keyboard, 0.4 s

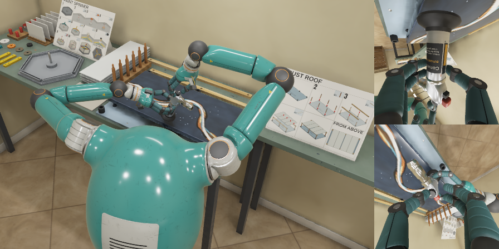R -7 843 1183, -28 93 25, -90 -16 -40, 25, tips 0 -22 145, 12 21 147, -12 21 147. L -36 946 1230, 93 37 9, 1 -26 97, 32, tips 0 24 145, 12 -25 147, -12 -25 147. Base. Camera 2000, 2 65 76, 100 -3 0

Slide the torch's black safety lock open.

R> a6 r2 w14 L> x15
